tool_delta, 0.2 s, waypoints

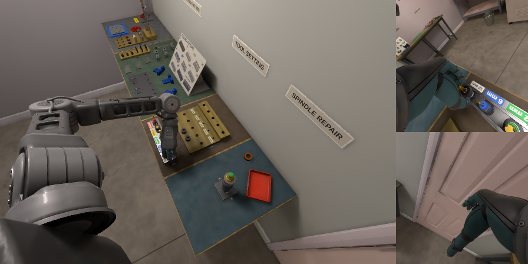R 345 297 -346, 0 100 0, 89 0 45, 96, tips 15 -12 123, 21 106 124, 4 106 125, -13 107 122. L -126 706 376, 0 100 0, 1 0 100, 36, tips 15 -21 124, 24 -72 125, 6 -72 125, -10 -41 66. Base. Head 63 56. Camera 782, 0 83 56, 100 0 0

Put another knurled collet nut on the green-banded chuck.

R500500500 L499502467500500497501t500500501i500500500m500500500r500500500 B500500500
